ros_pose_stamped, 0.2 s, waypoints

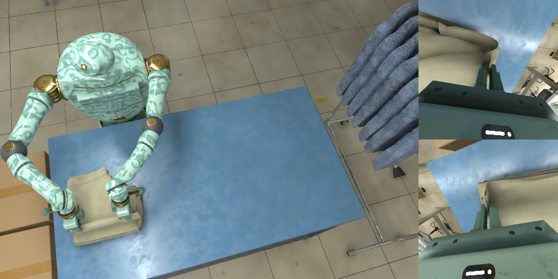R 699 -234 106, 32 -3 -95, -95 -1 -32, 7. L 705 -33 109, 31 -2 -95, 95 -4 31, 7. Base. Camera 1048 144 1497, -39 16 -91, 28 96 6
right_pose: {position: {x: 0.6995, y: -0.2338, z: 0.1060}, orientation: {x: -0.699, y: 0.696, z: -0.126, w: 0.106}}
right_gripper: {position: 0.0070}
left_pose: {position: {x: 0.7054, y: -0.0333, z: 0.1091}, orientation: {x: 0.712, y: 0.684, z: 0.106, w: 0.118}}
left_gripper: {position: 0.0074}
base: {forward: 0.0000, left: 0.0000, turn_left: 0.000}

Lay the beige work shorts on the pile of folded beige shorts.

right_pose: {position: {x: 0.7059, y: -0.2337, z: 0.0913}, orientation: {x: -0.698, y: 0.692, z: -0.140, w: 0.118}}
right_gripper: {position: 0.0044}
left_pose: {position: {x: 0.7132, y: -0.0332, z: 0.0941}, orientation: {x: 0.709, y: 0.682, z: 0.118, w: 0.133}}
left_gripper: {position: 0.0052}
